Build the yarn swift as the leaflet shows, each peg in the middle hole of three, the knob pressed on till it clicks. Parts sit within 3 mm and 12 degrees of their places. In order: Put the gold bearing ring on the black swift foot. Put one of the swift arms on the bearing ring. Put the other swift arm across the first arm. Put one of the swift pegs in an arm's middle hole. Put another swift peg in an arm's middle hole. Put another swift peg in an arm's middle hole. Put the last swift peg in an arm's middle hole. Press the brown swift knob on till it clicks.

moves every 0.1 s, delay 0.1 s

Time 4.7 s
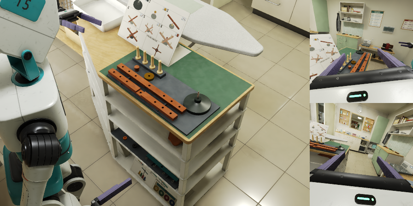C546 R494726373575507565566487426128e395764368 L428717586588507453456471415128e335737556

hold
B505500500
B518500500
B534500500
B545500499
B547500499
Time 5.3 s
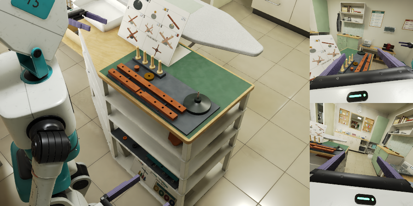C546 R503725377576507565565487425128e402764371 L438717590588507453456471415128e342737559

B540500499
B526500500
hold
hold
hold
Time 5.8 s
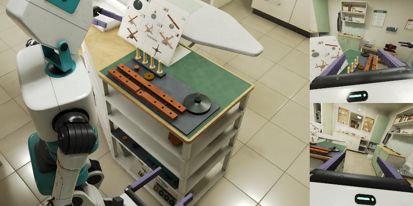C546 R518726383576507565566488425128e419764378 L452717596588507452456471415128e359737566

hold
hold
hold
L500501499500499500460
L505510497502497502460
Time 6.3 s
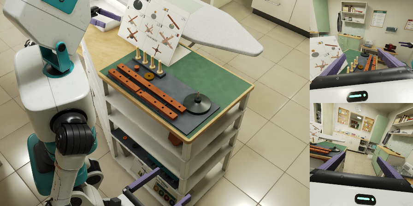C546 R517726383576507565565487425128e418764378 L451717596588507453456471415128e358737566

L511521493504494505460
L516531490506490507500
L519537489507488508460
L520539489507487509476
L521539489507487510500
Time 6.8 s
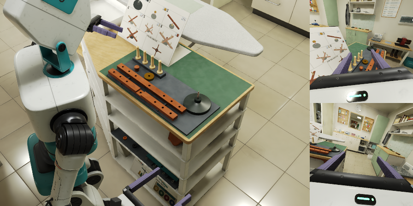C546 R517726383576507565565487425128e418764378 L460733591593522469474476406070e354742558

L521537489507488511500
L521534489506488511500
L521531489505487511500
L520529489504487512500
L520526488503488512500
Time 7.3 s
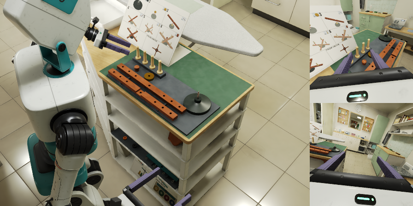C546 R517726383576507565565487425128e418764378 L472752585590543496502485401070e348742552

L520523487503488512500e514498516
L520520487503488513500e525507517
L519517487502488513500
L517514487501487513500
L516512485500487513500
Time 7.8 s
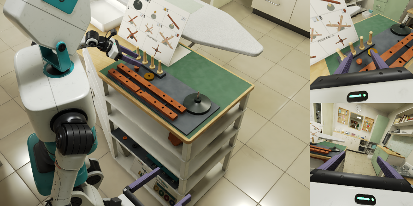C546 R517726383576507565565487425128e418764378 L483764577576563517527493404070e358743560

L513509481499488512500
L509506477498489512500
L506504478497490510500
L504503482497492508500e540506500
L503503487498495506500e529499503
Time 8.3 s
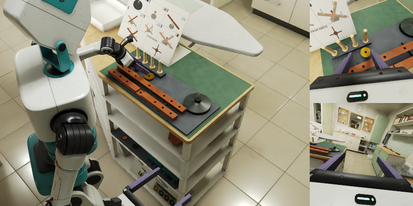C546 R517726383576507565565487425128e418764378 L489767566555578529549498413070e386750565

L503502492499497505500e520497504
L503501495499498503500e513496504
L502500497e506495505
hold
hold
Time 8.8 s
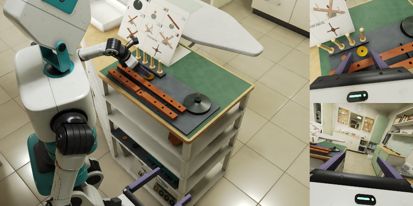C546 R517726383576507565565488425128e418764378 L490768563549582531553501415070e396749567

hold
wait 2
L506509503e500496504
L512517506e500493507
L512518507e500495504
L510515506
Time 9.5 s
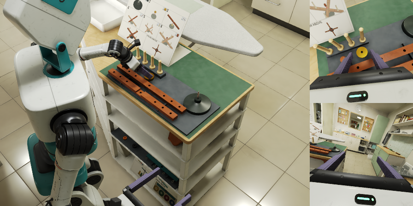C546 R517726383576507565565488425128e418764378 L493772564549582531553500415070e396747569

L507512504
L505509502
L504505502
L502503501
hold
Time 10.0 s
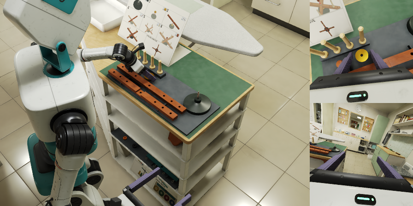C546 R517726383576507565565487425128e418764378 L496778567549582531553500415070e396748569

L500500500
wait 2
L500500500500500500460
L500500500500500500460
L500500500500500500460
hold
L500500500500500500460
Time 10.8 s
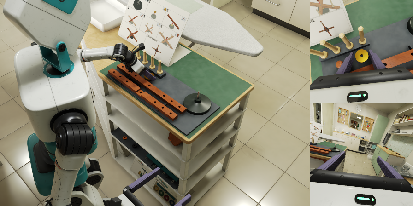C546 R517726383576507565565487425128e418764378 L497778566549582531553500415052e396748569

L500500501500500500490
L500500501500500500490
L500500501500500500490
hold
L500500500
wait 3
L500487500
L501474499
L509470491500504500500
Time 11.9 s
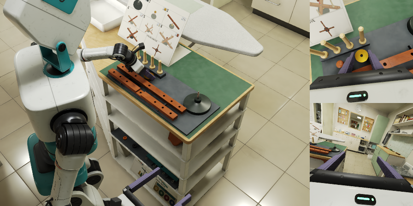C546 R517726383576507565565487425128e418764378 L497776567549582531553500415052e397747569

L518473482500508500500e527487508
L526479473500511500500e532488505
L532484467500514500500
L536487462500517500500
L538488461499517500500
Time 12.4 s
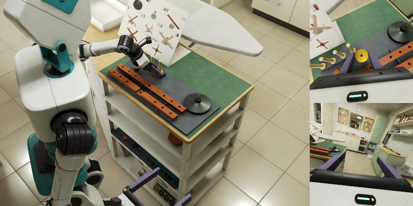C546 R517726383576507565565487425128e418764378 L508763555553582522538501408052e413743570

L538489460499517499500
L538490460500518499500
L537490460500518499500
L536490461500517499500
L532491466500514499500
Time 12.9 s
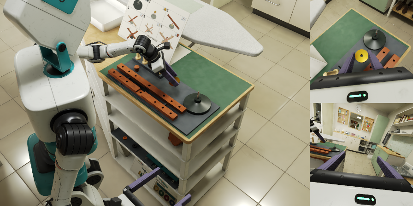C546 R517726383576507565565487425128e418764378 L529758533557582503505500400052e433739563

L526492472499512499500
L518494480499509499500
L513495487500506499500e510497490
L508497492500504500500
L504499495
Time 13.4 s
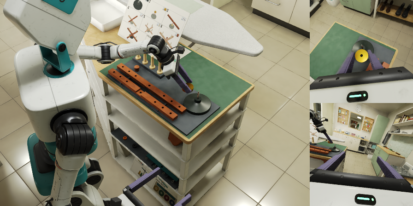C546 R517725383576507565565487425128e418764378 L542754519557582491484500401052e445734555

hold
L500499499500500499500
hold
hold
hold
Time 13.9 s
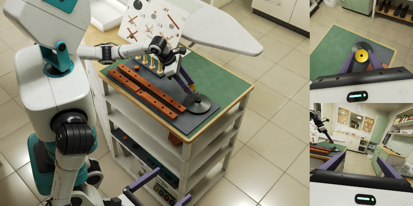C546 R517726383576507565565487425128e418764378 L543754518557582490483500402052e446734554

L510499499
L520499498
L524500497
L522501497
L514504498
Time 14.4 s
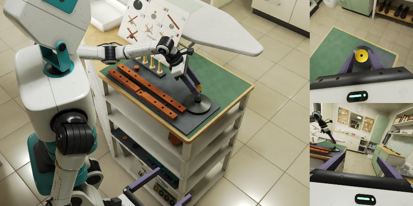C546 R517726383576507565565487425128e418764378 L553754517556582490482500402052e452730550

L505508500
L501509500
L500508500
L499506500
L499504500
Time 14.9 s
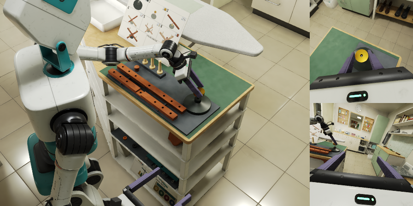C546 R517726383576507565565487425128e418764378 L554759517557582490483500402052e452731549

L500501500
hold
hold
hold
L500507500
L500515500
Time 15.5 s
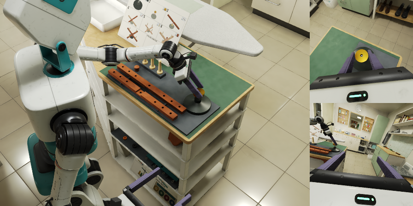C546 R517726383576507565565487425128e418764378 L555760517557582490483500402052e451732549

L500516500
L500512500
L500508500
L500504500
hold
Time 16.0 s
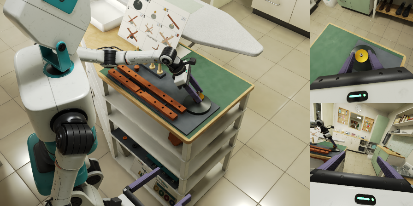C546 R517726383576507565565487425128e418764378 L555767517557582490483500402052e449735549

hold
L500500500500500500519
hold
hold
hold
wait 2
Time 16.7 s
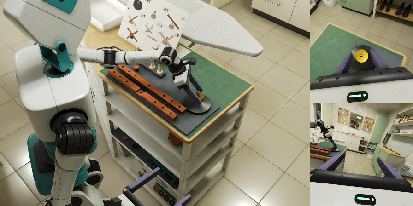C546 R517726383576507565565487425128e418764378 L555767517557582490483500402071e449735549

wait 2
L491494502500502500500
L480489504500504500475
L469492507500507500500
L460498509500510500500e469512524
L454501510499512499500
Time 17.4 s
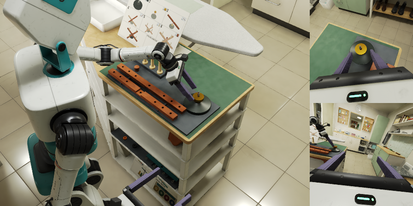C546 R517726383576507565565487425128e418764378 L544763519556581486475501403063e444736555

L453503510499513500500
L452504510499514500500
L452504510499514500500
L452504511499513500500
L452504510499513500500
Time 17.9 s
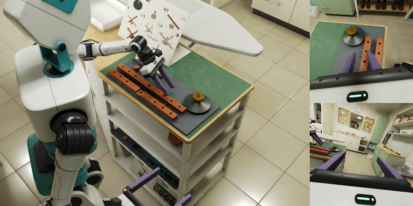C546 R517726383576507565565487425128e418764378 L518765525553580471452500412046e420740569

L452504510499514500500
L455503510499513500500
L462503508499511500500
L469502506499509500500e470490507
L478502505500506500500
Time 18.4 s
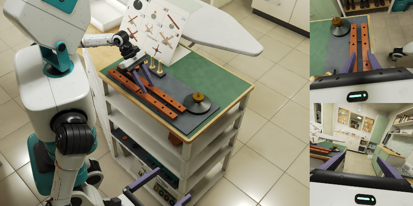C546 R517726383576507565565487425128e418764378 L494766530546579459433500426046e396734579

L485501503500504500500
L491501502499503500500
L495501502
hold
hold
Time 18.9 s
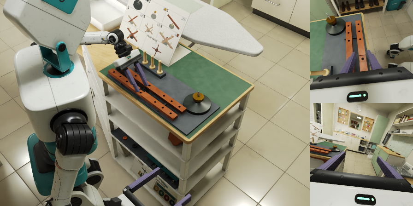C546 R517726383576507565565487425128e418764378 L487767531544578456429500430046e387731580

hold
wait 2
L505508495
L509516491
L510518490
L509515491
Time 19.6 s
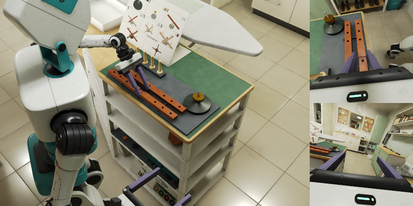C546 R517726383576507565565487425128e418764378 L490772529543578456429500430046e389734579

L507511493
L505508496
L502505497
L501503498
hold
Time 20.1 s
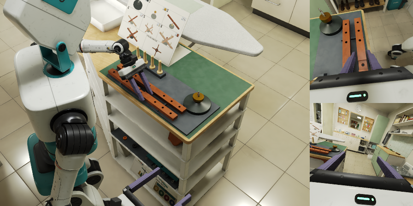C546 R517726383576507565565487425128e418764378 L493777526544578456429500430046e393738576

hold
hold
L500500500500500500460
L500500500500500500460
L500500500500500500460
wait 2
L500500500500500501490
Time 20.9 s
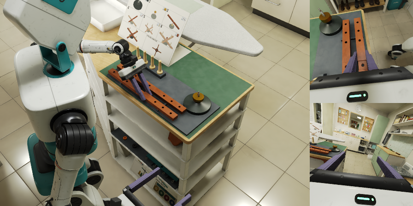C546 R517726383576507565565487425128e418764378 L493777525544578456429500430032e393738576

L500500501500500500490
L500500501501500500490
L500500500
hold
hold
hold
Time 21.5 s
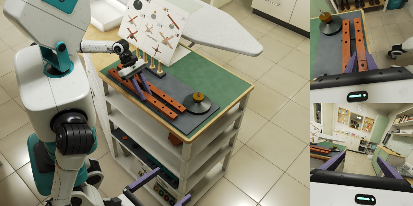C546 R517726383576507565565487425128e418764378 L493777526544579456429500430032e393738576

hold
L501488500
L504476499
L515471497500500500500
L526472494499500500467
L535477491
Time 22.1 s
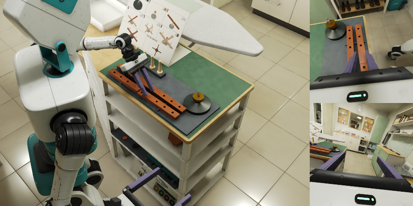C546 R517725383576507565565487425128e418764378 L498767525544579456429500430033e398737577

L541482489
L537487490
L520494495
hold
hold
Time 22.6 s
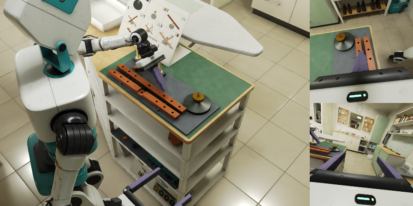C546 R517726383576507565565488425128e418764378 L514759520543579456429499430000e420737572

L490503505500500500540
L478507510500499500540
L467510514500499500540
L461511517500499500540
L464510516500499500534
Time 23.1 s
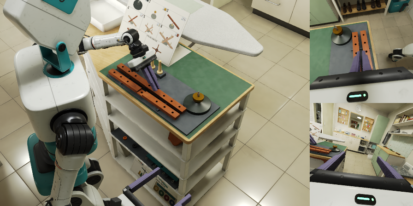C546 R517726383576507565565487425128e418764378 L502763525544579457430500429019e409737576

L471509513
L479507509500500500500
L485505506
L491503504
L496502503
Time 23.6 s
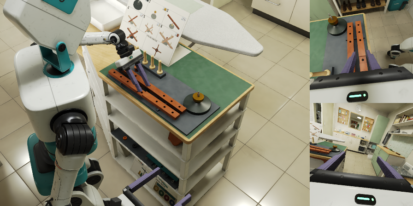C546 R517726383576507565565487425128e418764378 L489767531545579457431500428042e390732580

hold
hold
hold
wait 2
L505508495
L510516491
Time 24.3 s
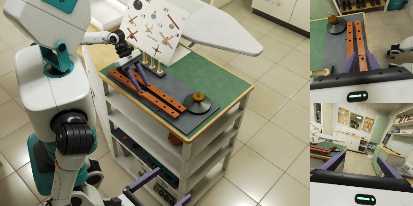C546 R517726383576507565565487425128e418764378 L489767531544579457430500428042e389731580

L511518491
L509516492
L506512494
L504508495
L503505498
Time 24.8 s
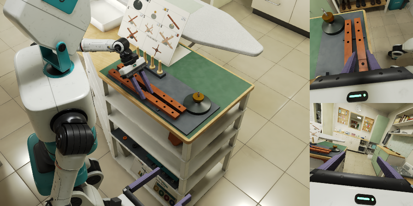C546 R517726383576507565565487425128e418764378 L494776527544579457430500428042e393737577

L502503499
hold
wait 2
L500500500500500500460
L500500500500500500460
L500500500500500500460
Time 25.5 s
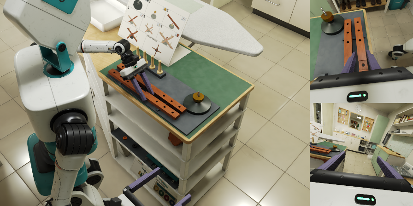C546 R517726383576507565565487425128e418764378 L495777526544579457430500428042e394738576

L500500500500500500469
hold
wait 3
L500488500
L501475500
L510471498
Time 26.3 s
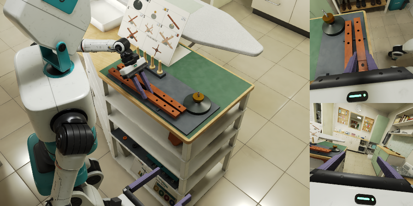C546 R517726383576507565565487425128e418764378 L495773526544579457431500428032e394738577

L520473494
L531477491
L540482490
L546485488
L548487487500500499500
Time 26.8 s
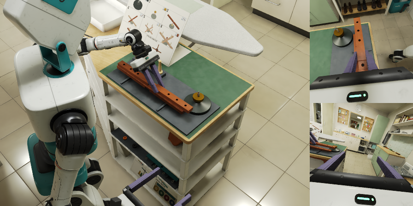C546 R517726383576507565565487425128e418764378 L510761522544579457430499428032e413737575

L548488488
L548488488500500499500
L549488487
L549488488
L548488488501500499500
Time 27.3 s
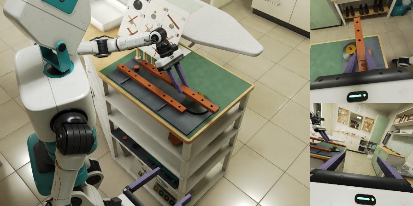C546 R517726383576507565565487425128e418764378 L538754515543579456429499429032e439731564

L546489488
L540494490500500499500
L531501493
L519508497
L510511499
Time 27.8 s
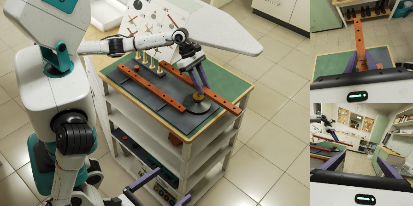C546 R517726383576507565565487425128e418764378 L559752509543579456429499430032e458720550

L504509500
L501505501
hold
hold
L500500500
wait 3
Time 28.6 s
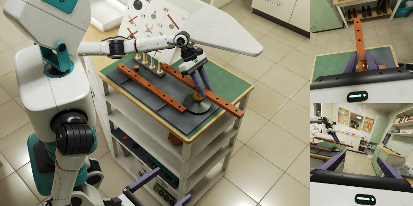C546 R517726383576507565565487425128e418764378 L560755509543579456429500430032e459720548

L499504500
L499509499500501500500
L500511500
L500510500e500506496
L500507500
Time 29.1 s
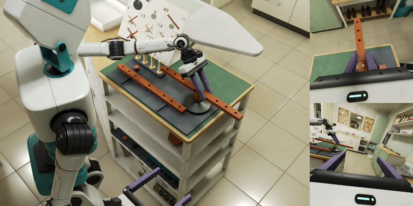C546 R517726383576507565565487425128e418764378 L560759509543579456428500430032e458722547

L500503500
L500502500
L500501500
hold
hold
L500504500
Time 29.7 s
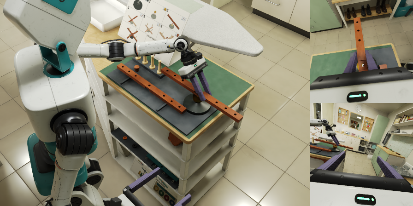C546 R517726383576507565565487425128e418764378 L560761509543579456428500430032e458723546

L500508500
L500509500
L500506500
L500503500
L500501500
